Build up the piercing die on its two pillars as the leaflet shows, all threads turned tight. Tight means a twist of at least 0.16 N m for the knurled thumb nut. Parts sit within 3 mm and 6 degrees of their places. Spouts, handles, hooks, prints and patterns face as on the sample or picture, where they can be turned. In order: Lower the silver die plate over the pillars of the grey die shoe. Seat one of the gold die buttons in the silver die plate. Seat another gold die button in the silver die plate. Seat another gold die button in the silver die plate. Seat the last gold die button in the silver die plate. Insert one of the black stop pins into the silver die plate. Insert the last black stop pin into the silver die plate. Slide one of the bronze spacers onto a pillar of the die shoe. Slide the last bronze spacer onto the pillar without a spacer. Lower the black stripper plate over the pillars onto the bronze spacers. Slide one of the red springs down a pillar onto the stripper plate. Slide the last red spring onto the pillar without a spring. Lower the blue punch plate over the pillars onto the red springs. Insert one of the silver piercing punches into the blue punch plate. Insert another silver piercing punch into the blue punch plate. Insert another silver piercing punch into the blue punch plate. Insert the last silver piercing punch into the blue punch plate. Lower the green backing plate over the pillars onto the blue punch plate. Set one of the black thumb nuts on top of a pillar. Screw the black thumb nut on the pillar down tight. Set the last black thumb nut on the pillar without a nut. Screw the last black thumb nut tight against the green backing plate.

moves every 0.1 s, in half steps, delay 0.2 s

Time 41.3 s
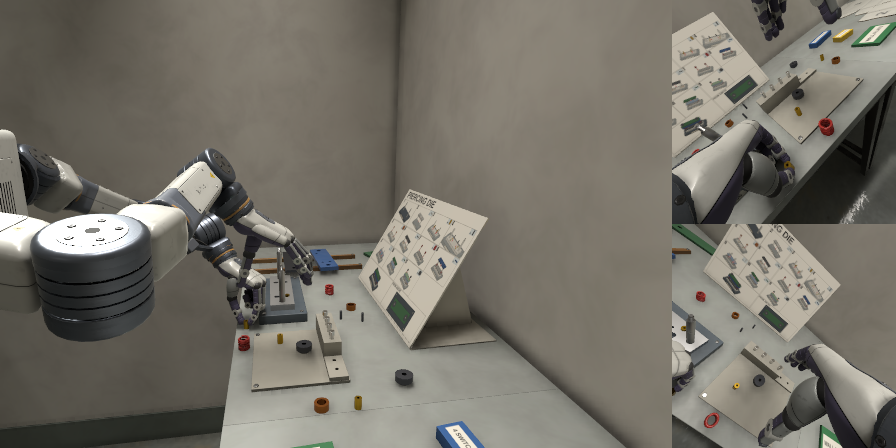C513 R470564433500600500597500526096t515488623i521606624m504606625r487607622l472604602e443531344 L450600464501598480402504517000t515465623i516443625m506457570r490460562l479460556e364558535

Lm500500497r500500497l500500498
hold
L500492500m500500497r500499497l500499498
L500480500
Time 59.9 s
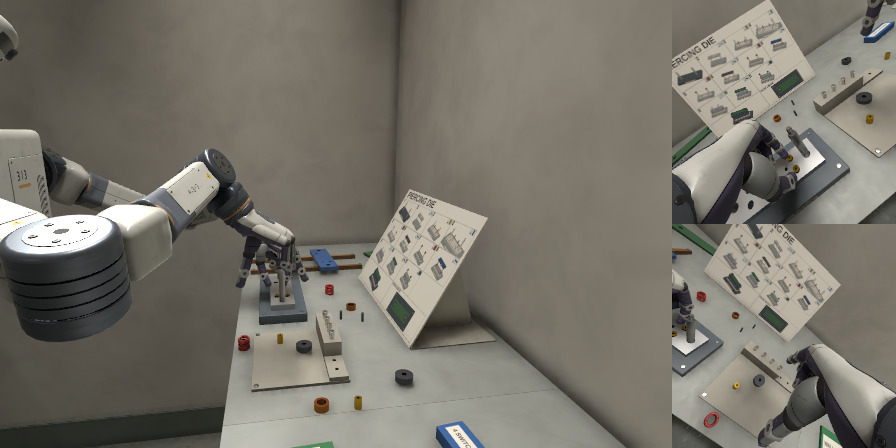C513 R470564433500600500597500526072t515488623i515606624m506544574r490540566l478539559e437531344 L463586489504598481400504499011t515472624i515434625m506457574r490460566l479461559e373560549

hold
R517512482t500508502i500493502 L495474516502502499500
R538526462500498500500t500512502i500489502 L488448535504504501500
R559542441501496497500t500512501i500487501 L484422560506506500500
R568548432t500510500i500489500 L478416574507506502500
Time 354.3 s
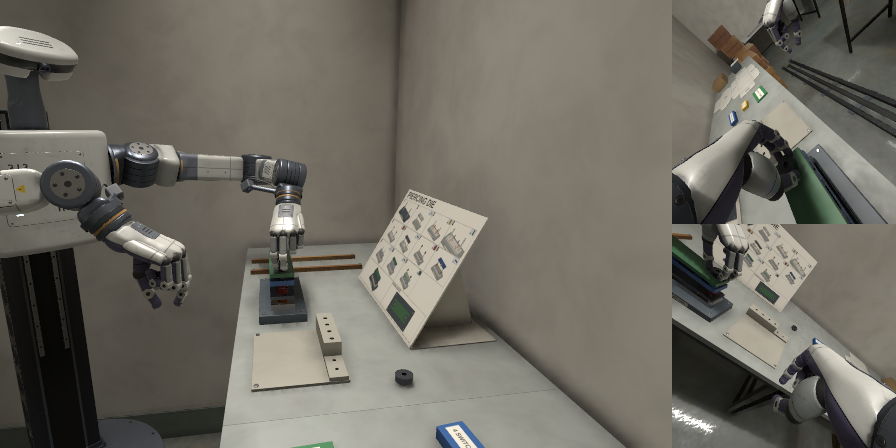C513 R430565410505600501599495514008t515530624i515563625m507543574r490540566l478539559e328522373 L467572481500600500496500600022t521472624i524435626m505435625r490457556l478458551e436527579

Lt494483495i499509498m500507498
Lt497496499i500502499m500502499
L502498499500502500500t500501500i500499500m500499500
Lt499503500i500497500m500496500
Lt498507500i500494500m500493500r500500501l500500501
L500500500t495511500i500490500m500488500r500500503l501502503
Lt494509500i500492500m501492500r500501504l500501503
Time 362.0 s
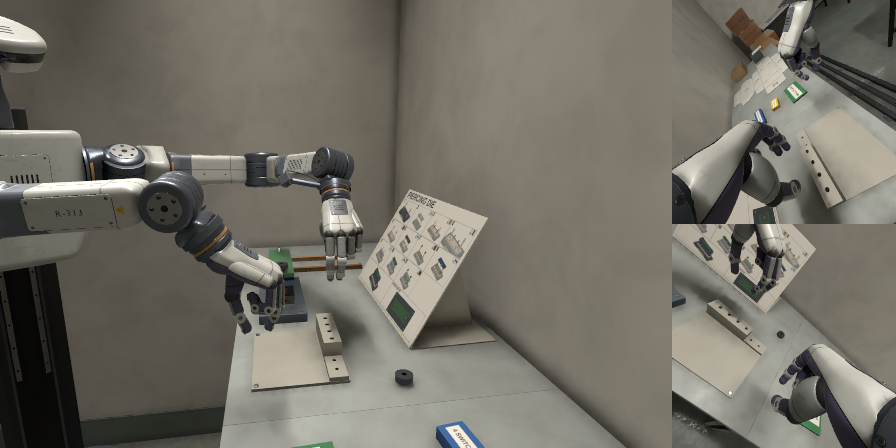C513 R470569396500600500597500524008t515530624i515563625m507543574r490540566l478539559e365523384 L498564447500600500484500599045t516483624i524424626m506423625r490460566l478461559e448524537

hold
L519516479500498500500
L537532459500494500500
L559552435500490500500
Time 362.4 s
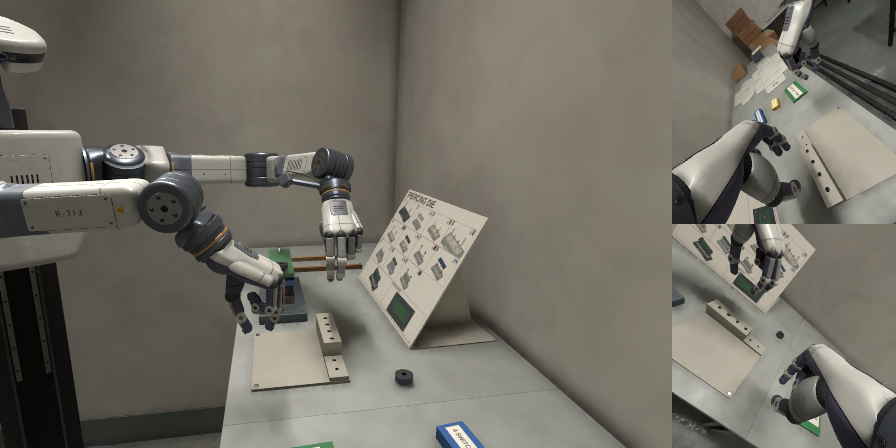C513 R470569396501600500597499524008t515530624i515563625m507543574r490540566l478539559e365523384 L498565447500600500483500599045t516483624i524424626m506423625r490460566l478461559e449524536

L570562425502488499500
L575566419502488499500
L574566417502488499500e528540386
L574564417499488498500
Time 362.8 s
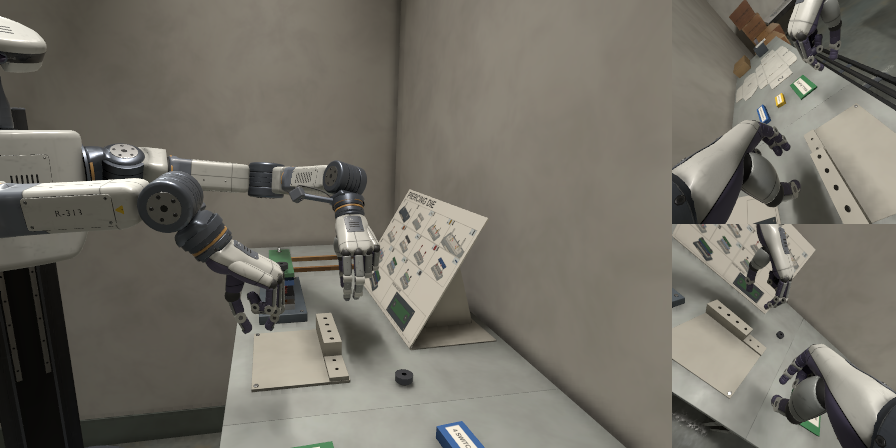C513 R470569396501600500597499524008t515530624i515563625m507543574r490540566l478539559e365523384 L509574436499600500478500597045t516483624i524424626m506423625r490460566l478461559e455534519

L575564419499488498500
R500500500 L570560425499488498500
L559554437501490497500
L537544459
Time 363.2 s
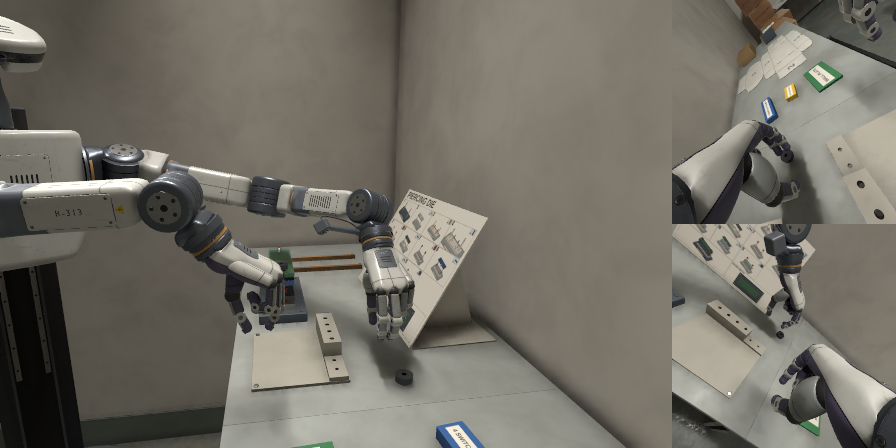C513 R470569396501600500597499524008t515530624i515563625m507543574r490540566l478539559e365523384 L522586420499600500470499596045t516483624i524424626m506423625r490460566l478461559e458539495

L519534479
L509520495499498498500
hold
L503502501
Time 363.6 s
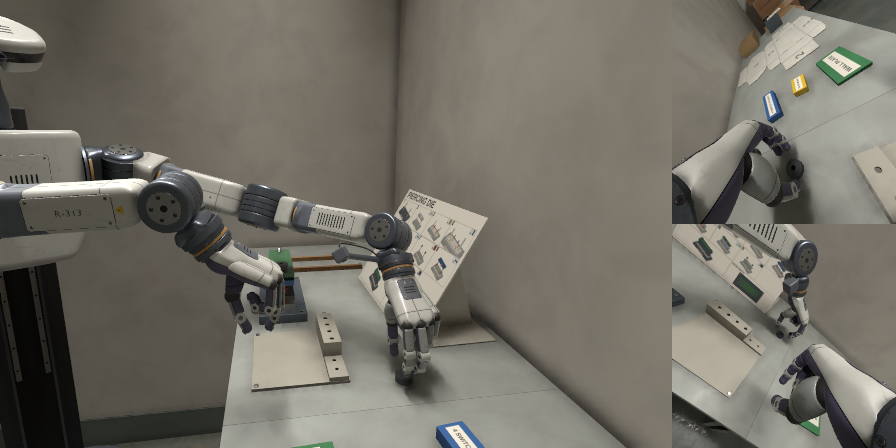C513 R470569396501600500597499524008t515530624i515563625m507543574r490540566l478539559e365523384 L529595413500600501467499594045t516483624i524424626m506423625r490460566l478461559e457541483

L500500500
hold
L500504500
L501512502
L501522502
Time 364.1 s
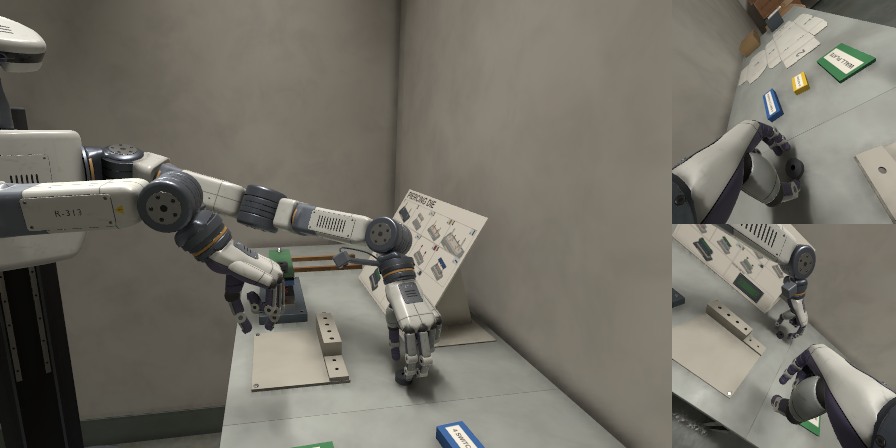C513 R470569396501600500597499524008t515530624i515563625m507543574r490540566l478539559e365523384 L529595413500600501467499594045t516483624i524424626m506423625r490460566l478461559e457541483

L500526500
L500524500t499495500i500506500m500504500
L500516500
L500508500t500495500m500504500
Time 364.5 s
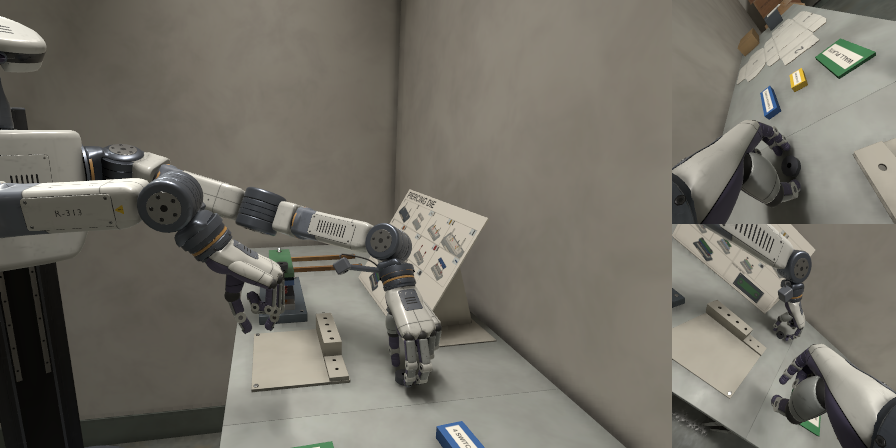C513 R470569396501600500597499524008t515530624i515563625m507543574r490540566l478539559e365523384 L529599413500600500467499594042t515482624i524425626m506424625r490460566l478461559e457543481

Lt500498500m500501500
L500502500t501494499i499504499m500503500r500500498l501500499
Lt500499499i500502499m500501500r499500500l501500500
Lt500495499i500504499m500503499r500500499l500500499
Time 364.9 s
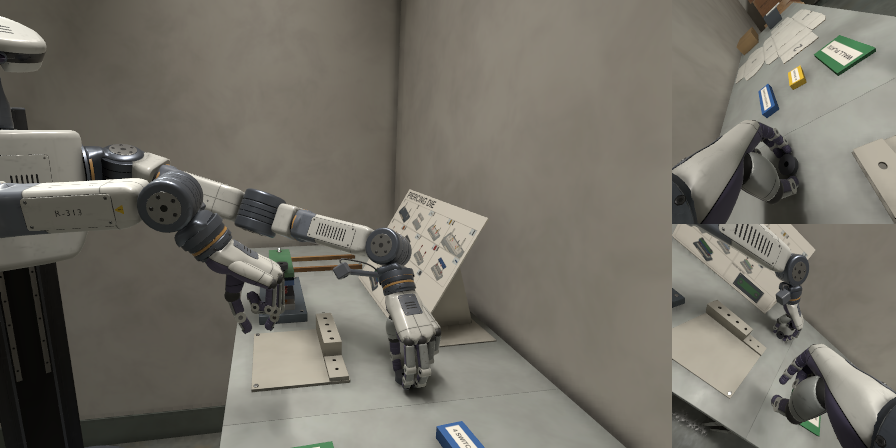C513 R470569396501600500597499524008t515530624i515563625m507543574r490540566l478539559e365523384 L529600413500600500467499594030t515475624i523431625m506429625r490460565l479461559e456543481

Lt500498500i500503500m500504500r500500501l500500501
Lt500498501i500503501
Lt500503501i500497501m500503501
Li500497500m500504500
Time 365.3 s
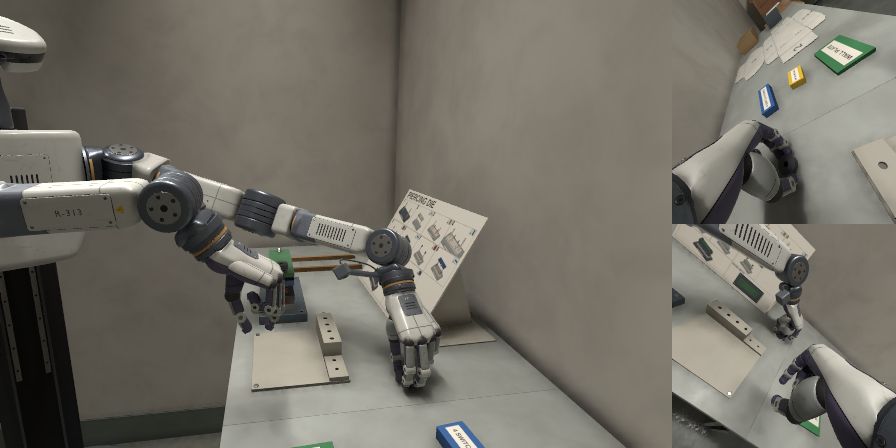C513 R470569396501600500597499524008t515530624i515563625m507543574r490540566l478539559e365523384 L529600413500600500467499594027t515474624i524433625m506432625r490460566l479461559e456543481

Lm500502500
Lt500494499i500505499r500500499l500500499
Lt500489498i499508499m500502499r500500497l500500497
Ll501500497
